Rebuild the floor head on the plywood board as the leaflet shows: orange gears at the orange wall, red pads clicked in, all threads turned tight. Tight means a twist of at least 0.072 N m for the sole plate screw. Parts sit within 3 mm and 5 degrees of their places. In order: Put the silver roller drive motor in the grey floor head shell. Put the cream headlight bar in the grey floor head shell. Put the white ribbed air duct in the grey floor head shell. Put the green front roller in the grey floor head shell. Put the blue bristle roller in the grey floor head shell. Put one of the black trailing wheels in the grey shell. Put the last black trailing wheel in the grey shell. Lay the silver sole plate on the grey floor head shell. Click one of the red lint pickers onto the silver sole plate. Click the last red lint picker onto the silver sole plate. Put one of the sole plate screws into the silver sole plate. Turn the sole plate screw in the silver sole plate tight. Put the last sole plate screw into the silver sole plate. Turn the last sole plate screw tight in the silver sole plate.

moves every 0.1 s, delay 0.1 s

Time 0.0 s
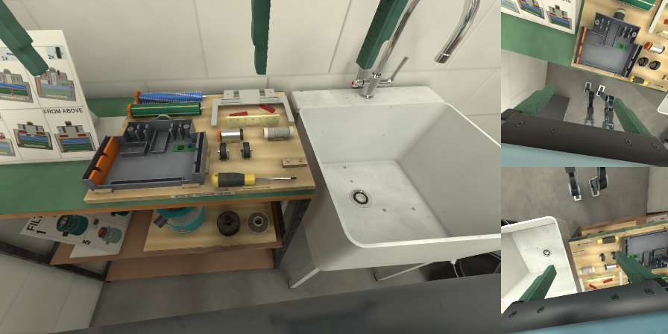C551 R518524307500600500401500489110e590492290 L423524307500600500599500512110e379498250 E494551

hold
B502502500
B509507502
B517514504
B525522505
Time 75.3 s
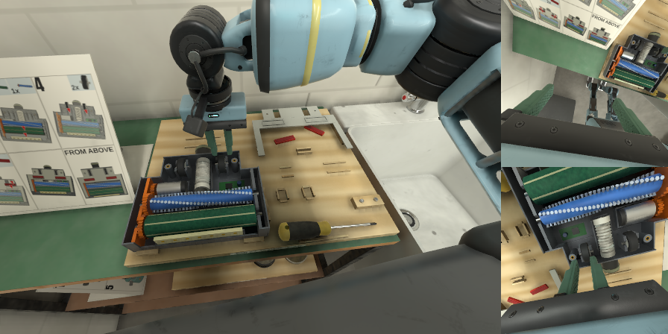C552 R487578325501600500400501498022e563519313 L421524273500600501598500521110e370504226 E488552

R521500520500518500500
R521500520500519500500
R520500521501519500540
R520500521501518500540
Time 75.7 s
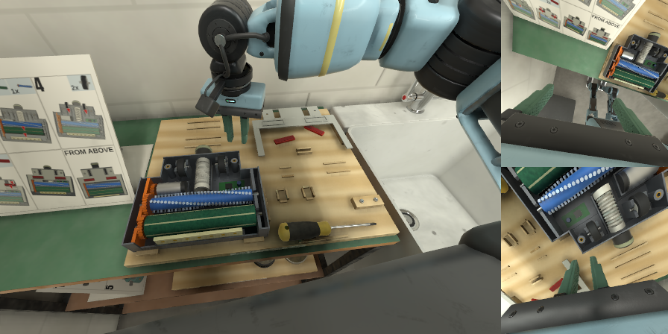C552 R495578334501600500403501525022e570520313 L421524273500600500598500521110e370504226 E488552

R520500520500518500540
R521500520500519500540
R521500520500519500540
R521500521500518500533
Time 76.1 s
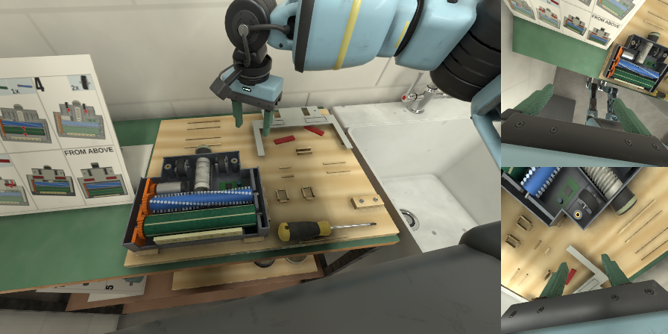C552 R504578343501600500414501551076e575520312 L421524273500600500598500521110e370504226 E488552

R520500521500518500500
R520500520500519500500
R520500520500518500500
R521500520500518500500e507497498
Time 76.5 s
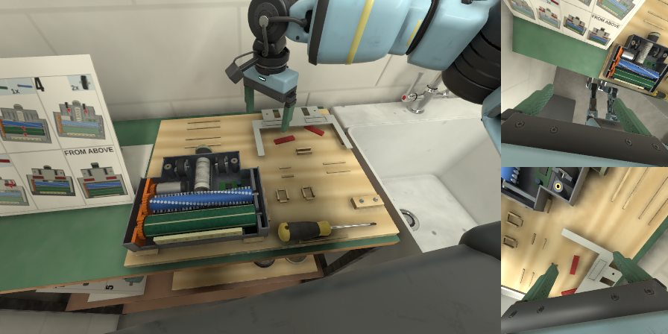C552 R513578352501600500431501573102e579521312 L421524273500600500598500521110e370504226 E488552

R521500521501519500500
R520500521501519500500
R520501520500519500500
R520500520500518500500
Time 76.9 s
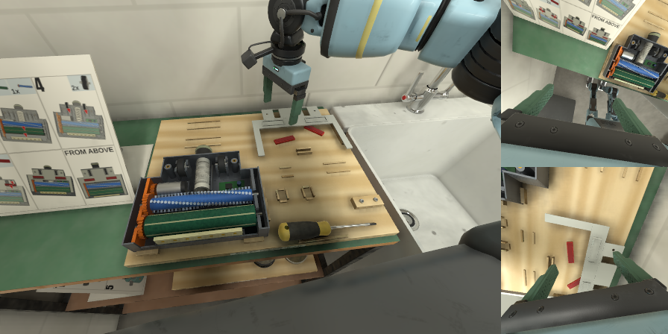C552 R521578361500600500454500589102e581521312 L421524273500600500598500521110e370504226 E488552

R520500520500518500500
R520501520500518500500
R517505517501515500500
R512512513501511500500
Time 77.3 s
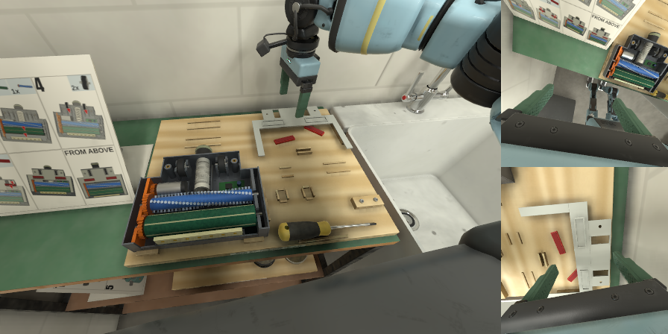C552 R530578370500600500479500598102e581522312 L421524273500600500598500521110e370504226 E488552

R507516508500507500500
R503514503
R501509501
R500505500
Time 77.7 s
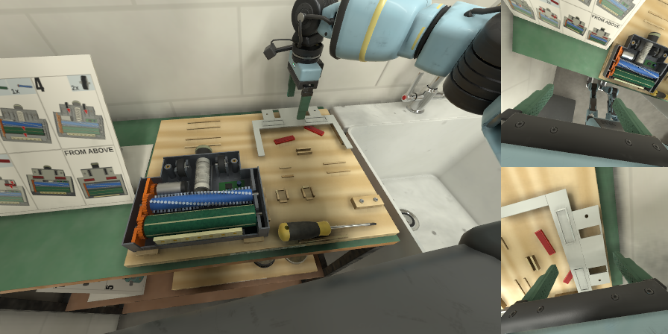C552 R533584372500600500488500599102e581525312 L421524273500600500598500521110e370504226 E488552

R500503500
R500502500
hold
hold
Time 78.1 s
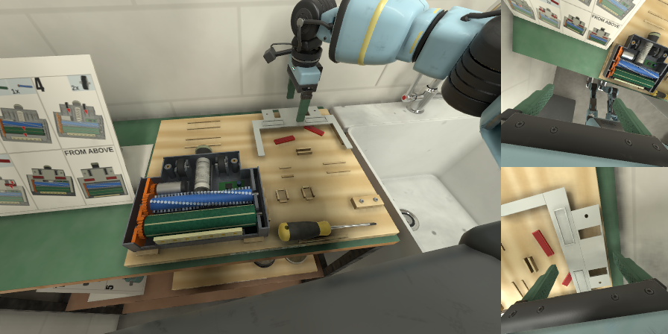C552 R533585373500600500488500599102e581526312 L421524273500600500598500521110e370504226 E488552

hold
R500509501
R500517502500501500500
R500517501
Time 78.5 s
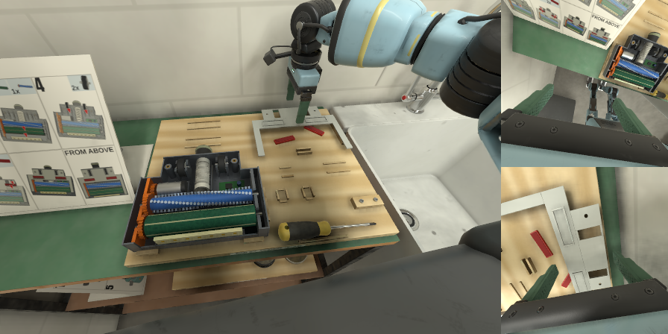C552 R533589373500600500488500599102e581528313 L421524273500600500598500521110e370504226 E488552

R500511501501500500500
R500507500
R500504500
R500502500
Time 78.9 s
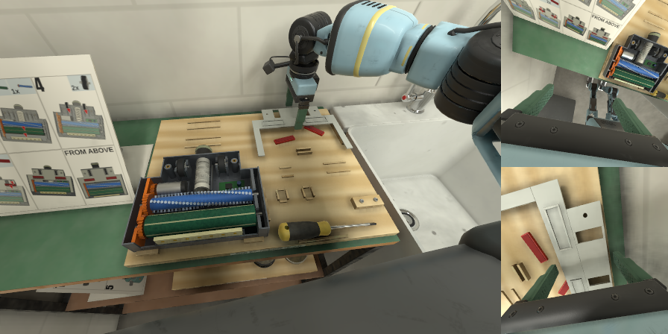C552 R533592373500600501488499599102e581529313 L421524273500600500598500521110e370504226 E488552

hold
hold
R500500500500500500474
hold
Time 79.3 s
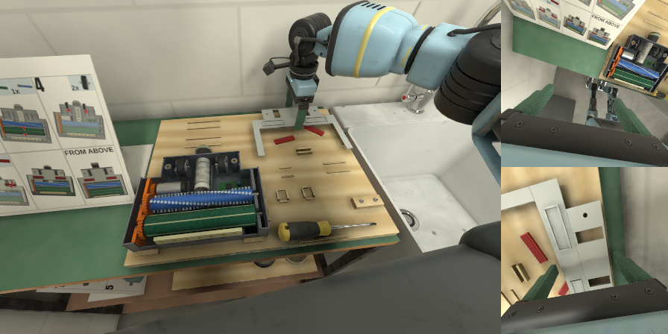C552 R533593373500600501488499599099e581529313 L421524273500600500598500521110e370504226 E488552

hold
hold
R500498500
R500489500
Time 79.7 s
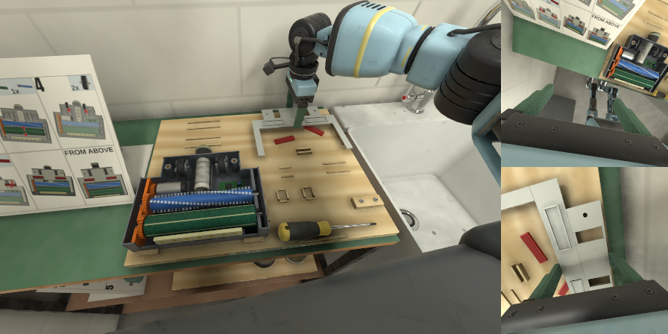C552 R533592373500600501488499599086e581529313 L421524273500600500598500521110e370504226 E488552

R499478499
R492467493
R484464485
R473473475e496482498
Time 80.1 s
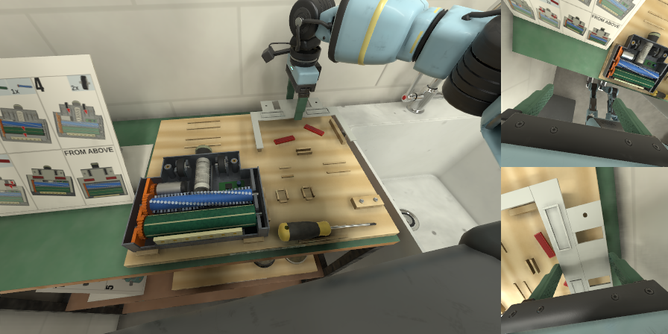C552 R529580370500600501488499599086e581523312 L421524273500600500598500521110e370504226 E488552

R464488467e494486498
R460498463
R460500463
R460498464
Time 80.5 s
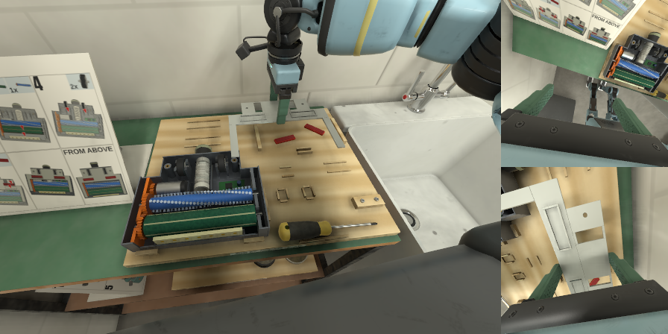C552 R514576355500600501488499599086e578518311 L421524272500600500598500521110e370504226 E488552

R459500463
R459500463
R460500463
R459500463e471492499
